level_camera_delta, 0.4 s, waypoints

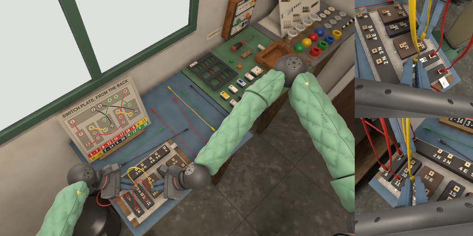R -66 937 257, -71 71 2, 3 0 100, 7. L -152 937 261, 70 71 5, 7 0 -100, 7. Base. Camera 1028, 2 86 52, 100 -2 0

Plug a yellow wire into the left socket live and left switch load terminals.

R501514500500500500493 L501515500500500500493 B500500500
